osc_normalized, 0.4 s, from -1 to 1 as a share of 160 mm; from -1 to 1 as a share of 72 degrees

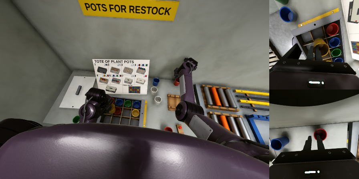R 663 -290 100, 22 0 -98, 0 -100 0, 18. L 291 207 153, -1 -1 -100, 91 -42 0, 6. Base. Camera 121 9 753, 50 7 -86, 13 -99 0

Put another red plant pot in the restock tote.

[0.000, 0.000, 0.000, 0.000, 0.000, 0.000, 0.68, 0.028, 0.170, -0.014, 0.001, -0.001, 0.118, 1.00, 0.000, 0.000, 0.000]
